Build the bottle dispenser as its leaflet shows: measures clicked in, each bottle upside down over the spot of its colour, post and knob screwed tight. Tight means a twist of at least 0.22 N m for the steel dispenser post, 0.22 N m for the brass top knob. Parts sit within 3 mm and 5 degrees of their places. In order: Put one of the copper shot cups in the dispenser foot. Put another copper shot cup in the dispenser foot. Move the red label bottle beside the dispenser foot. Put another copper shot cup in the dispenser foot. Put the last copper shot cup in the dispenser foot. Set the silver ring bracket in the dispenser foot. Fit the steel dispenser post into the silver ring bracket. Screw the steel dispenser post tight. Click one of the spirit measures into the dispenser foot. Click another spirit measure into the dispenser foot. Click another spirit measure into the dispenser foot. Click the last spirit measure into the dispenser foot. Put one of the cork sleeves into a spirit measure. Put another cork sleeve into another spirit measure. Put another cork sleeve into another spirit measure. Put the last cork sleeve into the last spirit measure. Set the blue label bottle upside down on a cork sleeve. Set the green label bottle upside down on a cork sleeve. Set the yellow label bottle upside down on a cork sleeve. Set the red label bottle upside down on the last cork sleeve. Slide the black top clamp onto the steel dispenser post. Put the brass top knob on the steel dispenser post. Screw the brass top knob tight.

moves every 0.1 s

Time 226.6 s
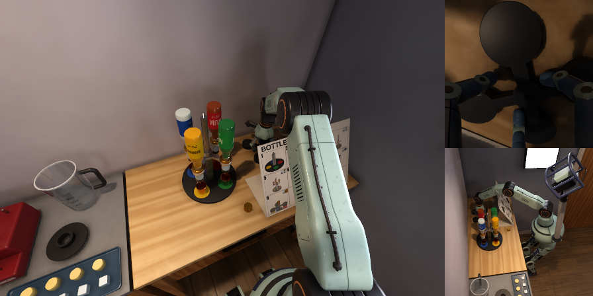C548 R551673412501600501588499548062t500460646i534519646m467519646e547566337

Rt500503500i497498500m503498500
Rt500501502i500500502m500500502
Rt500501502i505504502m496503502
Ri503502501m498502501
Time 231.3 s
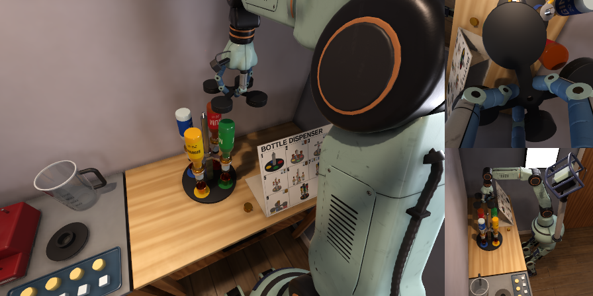C548 R508574374498600509468491594026t500492643i525513645m476513645e535516286

R447508469500492500500
R456515476
R468518484
R483514491
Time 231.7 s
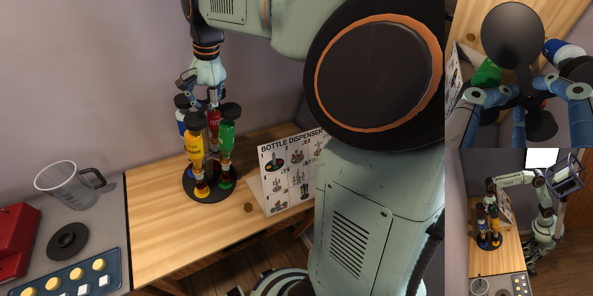C548 R489579364498600509461491592026t500492643i525513645m477514645e532515282

R494508496
R499503499500500501500
hold
hold
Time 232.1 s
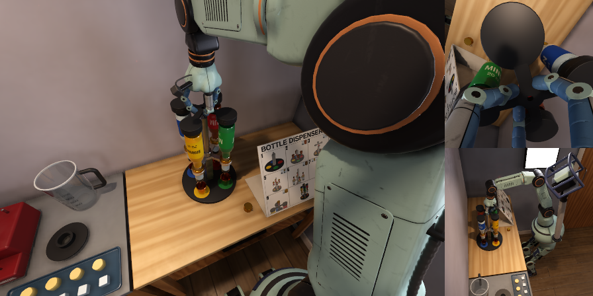C548 R487581363497600509461491592026t500492643i525513645m477514645e532515282

R500502500499500501500
R501504500498500501500
R501505500
R501504500
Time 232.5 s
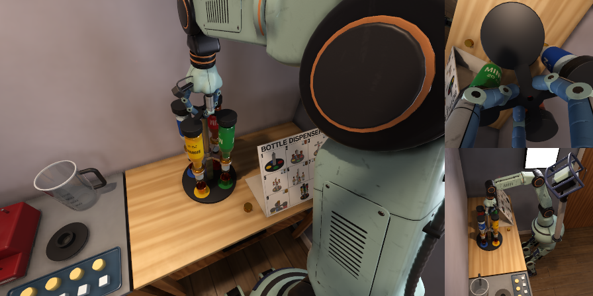C548 R488583363496600507461492592026t500492643i525513645m477514645e531515282

R500503500t500510495i476490489m522489489
R500502500
R500501500
hold
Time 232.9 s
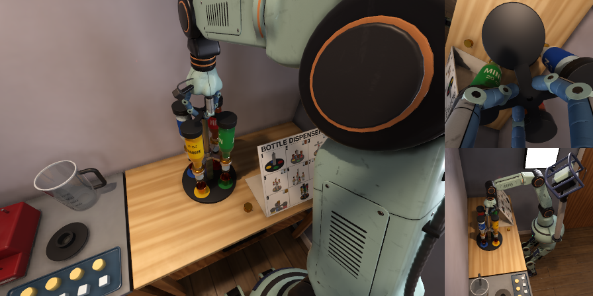C548 R488584363496600507461492592026t500492644i525513645m476513645e531515282

hold
R500501500499499499500
R500503500498498498500
R500504501
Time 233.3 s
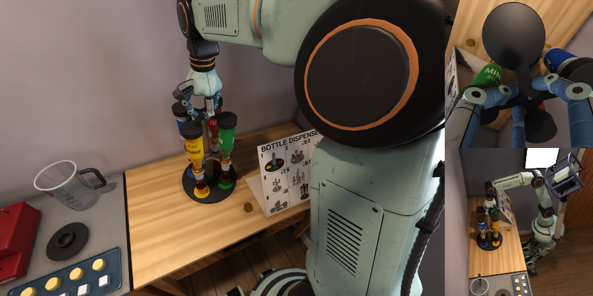C548 R488585363498600505459495591026t500492644i525513645m476513645e531516284

R500504501
R500505500
R500505499
R500504500
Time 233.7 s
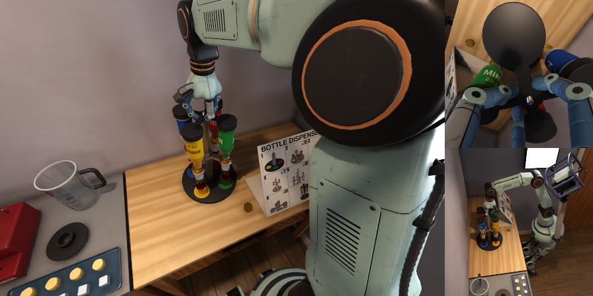C548 R488587363498600505459495591026t500492644i525513645m476513645e531516284

R500503500
hold
Rm523491488
hold
hold
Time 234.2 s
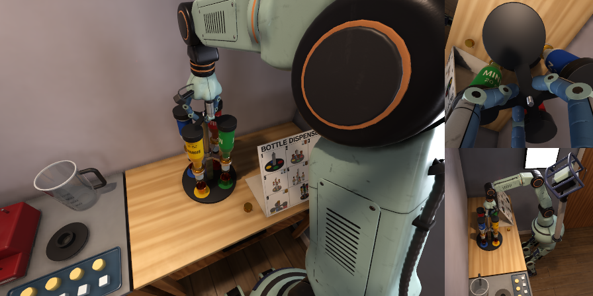C548 R488588363498600505459495591026t500492644i525513645m476513644e530516284

Rt500505497i488495495m512495495
Rt500499500i499500500m500500501
R500499500t500498500i502501500m498501500
R500498500t500496500i503502500m497502500
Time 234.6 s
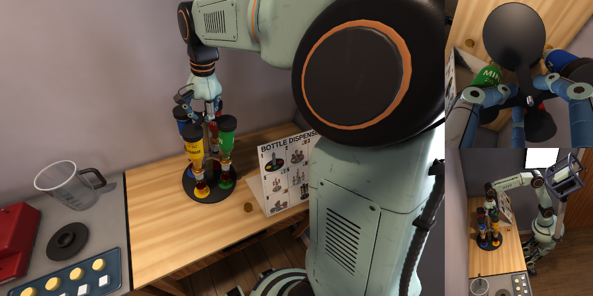C548 R488588363498600505459495591031t500490644i527514645m474513645e531516284

R501492499t500482501i509506500m491506500
R502484497t500475502i514509501m486510501
R505478489i510507501m490507501
R508475479500499500500t500489501i502502501m498502501
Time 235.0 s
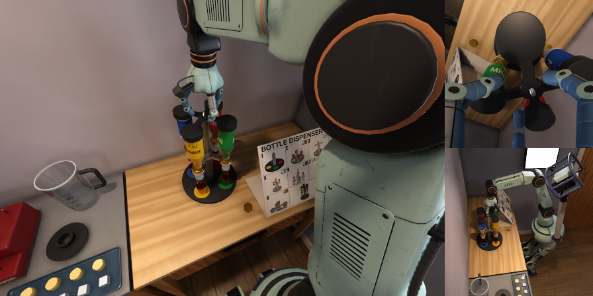C548 R489580359498600505459494591065t500466646i538522646m463522646e532515281

R515480463500496499500i495498501m505497501
R522491452499492498500i494497500
R525508449498489497500i496497500
R525524455498487496500t500499500
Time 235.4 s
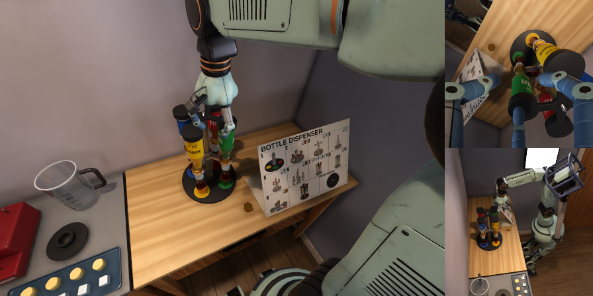C547 R498580340500600504448496585058t500464646i533519646m468519647e541510265

R524540467498486495500i499499500
R523551478497486495500
R523558487497485495500
R522560493497485496500
